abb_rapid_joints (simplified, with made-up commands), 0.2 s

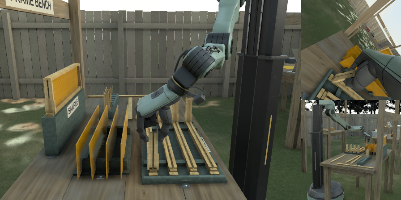R joints -50 51 41 -39 -88 61, 624 453 131, -8 -24 -97, 96 -27 -1, 12, tips 20 33 149, 21 74 150, 8 54 76, -13 52 67. Torso joints 704. Base. Camera 851 1151 440, -29 -92 -26, -95 30 0
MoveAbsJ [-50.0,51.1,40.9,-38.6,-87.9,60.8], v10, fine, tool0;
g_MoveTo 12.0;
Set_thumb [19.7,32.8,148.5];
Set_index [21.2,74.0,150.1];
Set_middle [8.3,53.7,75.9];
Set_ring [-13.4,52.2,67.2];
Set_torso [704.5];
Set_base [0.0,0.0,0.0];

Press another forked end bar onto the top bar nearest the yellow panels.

MoveAbsJ [-49.9,51.6,38.8,-38.4,-86.8,61.7], v50, fine, tool0;
g_MoveTo 0.0;
Set_thumb [21.8,51.6,143.6];
Set_index [23.9,55.6,144.1];
Set_middle [8.2,52.9,76.5];
Set_ring [-13.4,51.4,67.5];
